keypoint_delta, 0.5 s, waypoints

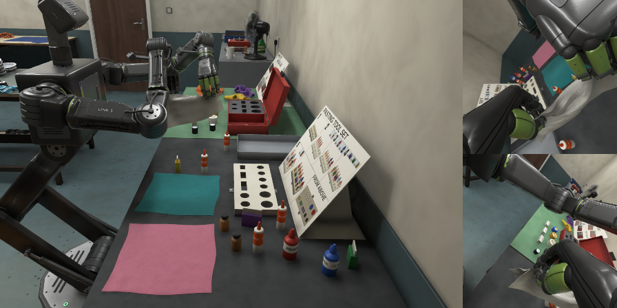R -251 365 1264, 7 100 0, -1 0 100, 0, tips 16 46 121, 21 60 125, 5 56 124, -12 53 121, -28 57 109. L -89 364 1277, 17 99 0, 0 0 100, 0, tips 16 -46 122, 21 -61 125, 4 -60 125, -12 -56 122, -28 -57 109. Base. Camera 620, 1 44 90, 100 -2 0

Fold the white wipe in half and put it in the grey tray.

R503501500501500500501500500t501506498i499492497m500499500r500500500l500500500 L504502500499500500499500500t500493497i500508497m500505498r500500500l500500500 B585500501
